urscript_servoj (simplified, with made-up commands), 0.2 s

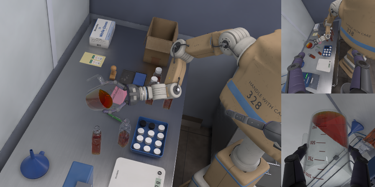R joints 2 51 -51 103 66 -27 -90, 462 -481 1122, 92 -38 -8, 26 75 -61, 104, tips 0 -61 147, 0 60 148. L joints 110 27 -58 83 -84 52 134, 321 49 1487, -30 -76 -58, -81 52 -26, 126, tips 0 75 146, 0 -74 147. Torso joints 713. Camera 908 251 2063, -46 -52 -72, -83 54 13
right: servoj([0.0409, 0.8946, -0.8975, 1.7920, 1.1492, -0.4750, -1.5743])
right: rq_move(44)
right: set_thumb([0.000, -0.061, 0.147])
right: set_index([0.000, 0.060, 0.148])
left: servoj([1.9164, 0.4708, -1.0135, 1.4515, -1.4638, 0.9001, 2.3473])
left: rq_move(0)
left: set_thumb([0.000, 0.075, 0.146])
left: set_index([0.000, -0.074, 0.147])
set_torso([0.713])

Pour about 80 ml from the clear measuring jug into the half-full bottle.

right: servoj([0.0192, 0.8169, -0.9287, 1.7764, 1.2538, -0.3899, -1.7134])
right: rq_move(74)
right: set_thumb([0.000, -0.020, 0.145])
right: set_index([0.000, 0.014, 0.148])
left: servoj([1.9161, 0.4705, -1.0128, 1.4520, -1.4632, 0.8990, 2.3487])
